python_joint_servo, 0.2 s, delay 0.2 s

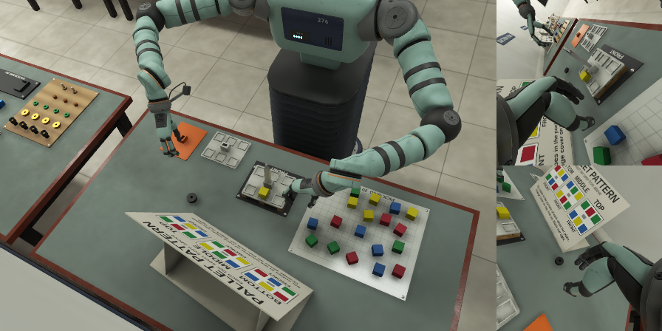R joints 62 75 -49 104 95 -64 45, 561 -249 149, -5 14 -99, 94 34 0, 38, tips 13 14 104, 18 65 105, 3 64 105. L joints 64 51 -46 86 115 -76 -31, 568 145 93, 14 0 -99, -7 100 -1, 38, tips 13 -15 104, 18 -65 106, 4 -65 105. Torso joints 205. Base. Camera 1024 313 1008, -46 -32 -83, -43 89 -11
right.servo_j([1.090, 1.303, -0.852, 1.817, 1.653, -1.113, 0.791])
right.gripper.move(0.038)
right.move_thumb(0.013, 0.014, 0.104)
right.move_index(0.018, 0.065, 0.105)
right.move_middle(0.003, 0.064, 0.105)
left.servo_j([1.111, 0.891, -0.804, 1.498, 2.014, -1.328, -0.534])
left.gripper.move(0.038)
left.move_thumb(0.013, -0.015, 0.104)
left.move_index(0.018, -0.065, 0.106)
left.move_middle(0.004, -0.065, 0.105)
torso.move(0.205)
base.move(0.000, 0.000, 0.000)

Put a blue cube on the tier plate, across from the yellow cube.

right.move_middle(0.003, 0.065, 0.105)
left.servo_j([1.002, 0.905, -0.762, 1.447, 1.949, -1.256, -0.698])
left.move_index(0.018, -0.064, 0.106)
